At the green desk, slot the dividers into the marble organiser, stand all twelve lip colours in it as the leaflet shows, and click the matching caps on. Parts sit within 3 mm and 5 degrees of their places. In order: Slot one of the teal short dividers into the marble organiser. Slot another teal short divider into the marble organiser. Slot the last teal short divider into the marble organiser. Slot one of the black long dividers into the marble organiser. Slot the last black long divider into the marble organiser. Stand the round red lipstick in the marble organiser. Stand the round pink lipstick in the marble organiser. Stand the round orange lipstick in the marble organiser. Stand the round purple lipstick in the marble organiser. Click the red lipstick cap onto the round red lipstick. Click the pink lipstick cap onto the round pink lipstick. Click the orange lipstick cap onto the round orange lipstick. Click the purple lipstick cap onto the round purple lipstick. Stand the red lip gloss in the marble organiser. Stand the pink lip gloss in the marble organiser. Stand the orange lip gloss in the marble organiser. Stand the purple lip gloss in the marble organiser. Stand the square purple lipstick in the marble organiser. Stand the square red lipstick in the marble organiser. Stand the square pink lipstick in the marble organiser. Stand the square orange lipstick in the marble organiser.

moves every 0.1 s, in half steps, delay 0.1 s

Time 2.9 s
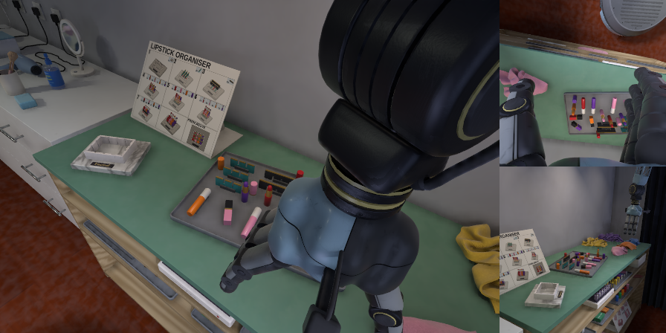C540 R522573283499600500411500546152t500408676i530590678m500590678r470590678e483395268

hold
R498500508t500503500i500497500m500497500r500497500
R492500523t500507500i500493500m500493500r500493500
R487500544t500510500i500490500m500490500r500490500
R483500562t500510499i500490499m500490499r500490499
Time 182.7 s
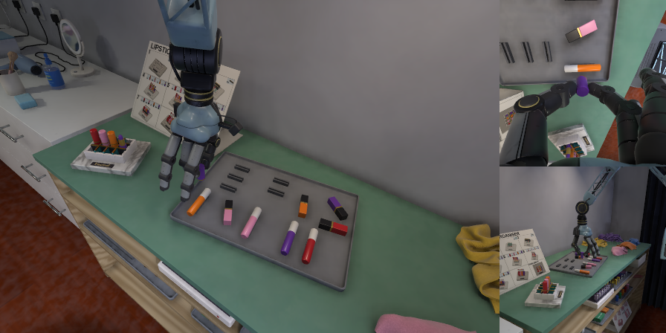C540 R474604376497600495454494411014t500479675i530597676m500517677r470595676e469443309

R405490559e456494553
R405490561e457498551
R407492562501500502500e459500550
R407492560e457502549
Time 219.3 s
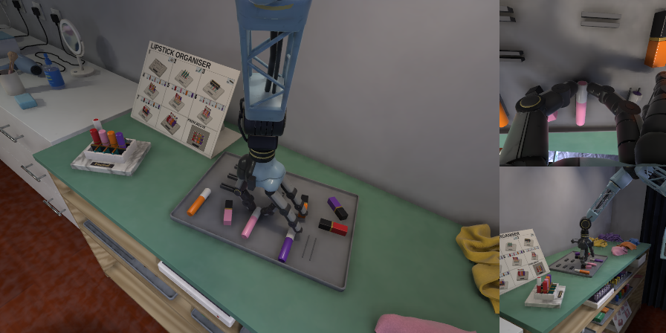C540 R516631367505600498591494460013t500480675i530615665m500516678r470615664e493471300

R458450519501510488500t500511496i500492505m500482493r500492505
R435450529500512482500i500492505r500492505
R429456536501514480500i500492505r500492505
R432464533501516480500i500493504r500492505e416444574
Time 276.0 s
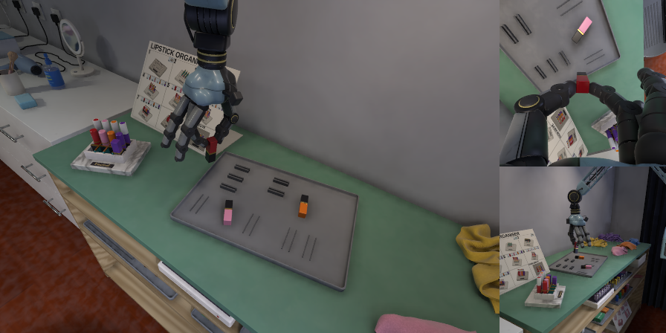C540 R479589386497600494417494444016t500479675i530594676m500518678r470602674e466439308

R402498532496524501500e471496534
R401498533496524499500e461492542
R401500533496524499500e454492544
R402500532498524500500e468500537
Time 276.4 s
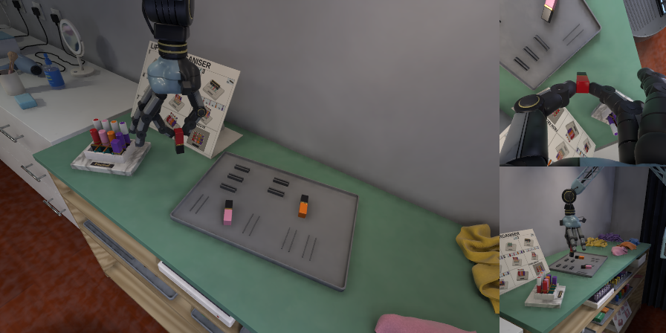C540 R458588392497600491408494462016t500479675i530594676m500518678r470602674e458437316

R402502532498524500500e475506535
R402502532496524499500e465504541
R399502533496524499500
R399502533496522499500e467510541
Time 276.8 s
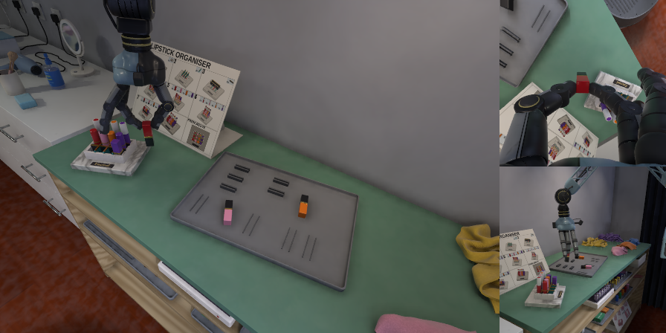C540 R436589399496599489402494480016t500479675i530594676m500518678r470602674e450437325

R402502532496520499500e475516541
R404504532498520500500e465514543
R399506533498520500500e452512546
R397508532498518500500e464522545
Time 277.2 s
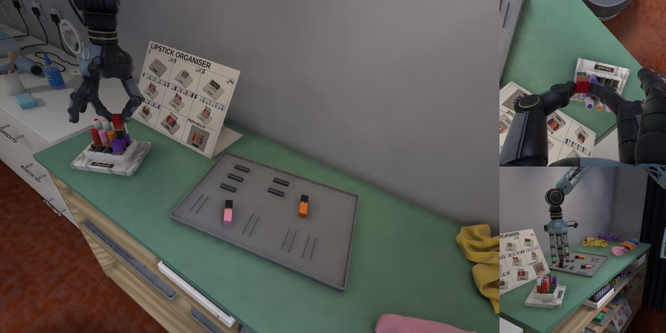C540 R414590407496599487400495496016t500479675i530594676m500518678r470602674e442439335

R401508533498516500500e473528545
R410510531498514500500e466524545
R419512528498512500500e461520540
R442514519500508500500e468516529
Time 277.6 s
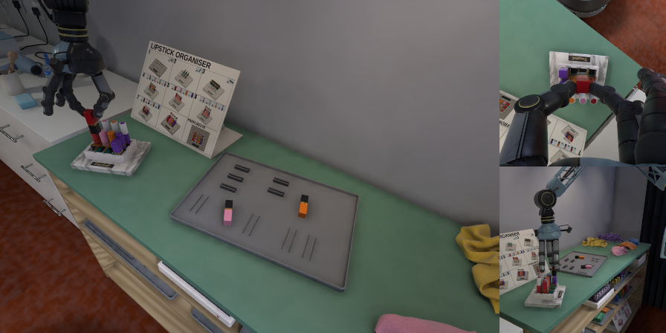C540 R393592414495599486400496509016t500479675i530594676m500518678r470602674e434444345

R469514509500504500500e481512518
R489506503e494506509
Re500502502
hold
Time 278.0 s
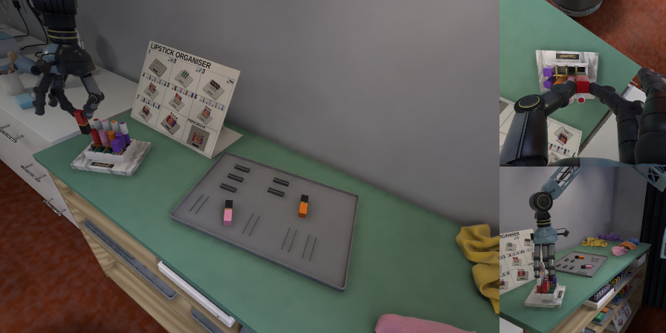C540 R387594416495599485401497512016t500479675i530594676m500518678r470602674e429447350

hold
R500500500
hold
R500508500498500500500
R501518502496502501500
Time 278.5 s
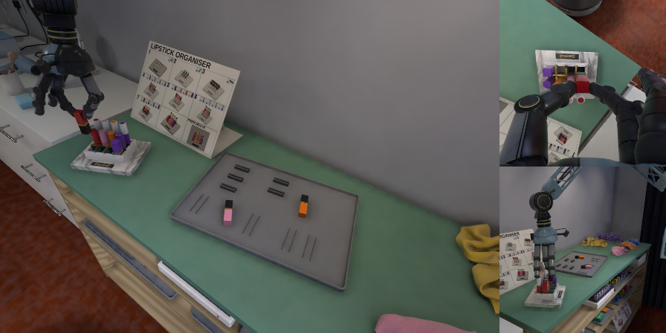C540 R387594416495599486401497511016t500479675i530594676m500518678r470602674e429447350

R501534504495502503500
R501546502
R500544500
R498534500500500500500
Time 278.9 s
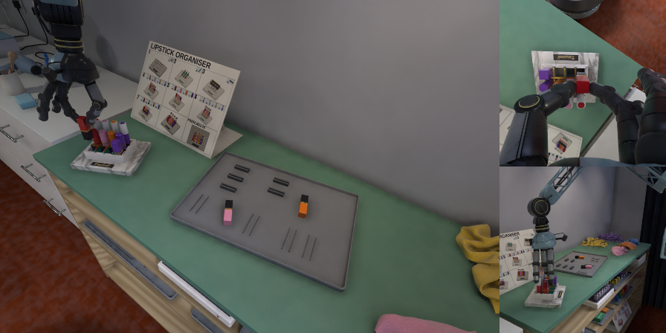C540 R387601416494598483401496513016t500479675i530594676m500518678r470602674e430453354

R500526500
R500524498
R500524500
R500526500
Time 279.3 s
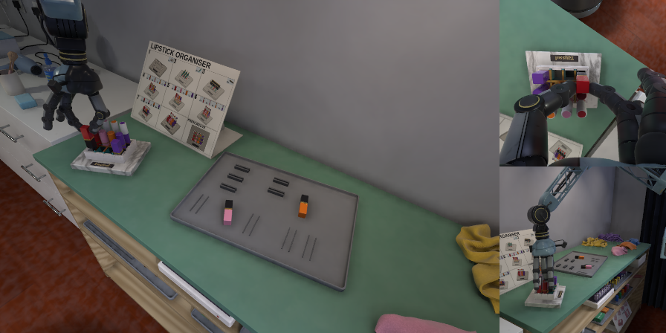C540 R387608416493598482401496513016t500479675i530594676m500518678r470602674e430457357

R500526500
R500524500
R500514500
hold
